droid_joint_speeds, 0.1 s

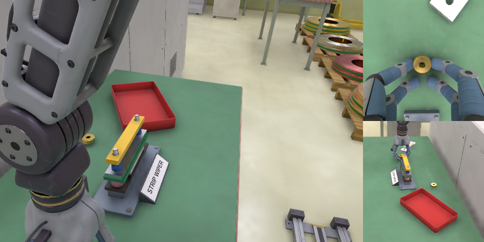R joints 4 31 124 1 26 -5, 754 -28 12, 0 1 -100, 100 0 0, 26, tips 18 -23 145, 18 19 144, -18 13 143, -18 -13 143. Torso joints 340. Base. Camera 578 185 433, 12 -83 -54, -98 -19 6

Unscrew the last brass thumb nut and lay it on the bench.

[0.00, -0.23, -0.05, -0.01, 0.29, 0.01, 0.68, 0.000, -0.027, 0.008, 0.000, 0.032, 0.008, 0.000, 0.013, 0.001, 0.000, -0.014, 0.001, 0.000, 0.000, 0.000, 0.00]
